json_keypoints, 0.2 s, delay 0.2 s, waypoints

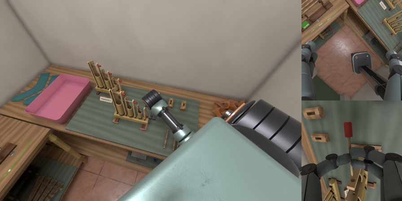R 461 -347 176, 20 -26 -94, -56 76 -33, 0, tips 0 -10 129, 12 5 131, -12 6 131. L 387 399 720, 39 -19 -90, -16 -98 14, 126, tips 0 75 145, 12 -74 147, -12 -74 147. Base. Head -38 52. Camera 112 -45 877, 49 -38 -78, -61 -79 0
{"right": {"points": [436.6, -315.9, 289.6, 466.5, -355.0, 179.7, 455.2, -339.8, 173.1], "thumb": [0.0, -10.2, 129.0], "index": [11.5, 5.2, 130.5], "middle": [-11.5, 5.6, 130.6]}, "left": {"points": [340.2, 421.7, 827.8, 375.2, 327.4, 729.8, 398.7, 470.2, 709.7], "thumb": [0.0, 75.2, 145.4], "index": [11.5, -74.1, 146.5], "middle": [-11.5, -74.1, 146.5]}, "base": [0.0, 0.0, 0.000], "head": [-0.660, 0.901]}

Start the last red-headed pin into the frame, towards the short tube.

{"right": {"points": [444.2, -308.7, 288.2, 474.2, -347.9, 178.3, 462.7, -332.5, 171.6], "thumb": [0.0, -7.2, 126.9], "index": [11.5, 2.4, 129.4], "middle": [-11.5, 4.6, 129.6]}, "left": {"points": [339.6, 421.7, 828.1, 374.8, 327.4, 730.0, 398.3, 470.2, 710.0]}, "base": [0.0, 0.3, 0.001], "head": [-0.648, 0.900]}
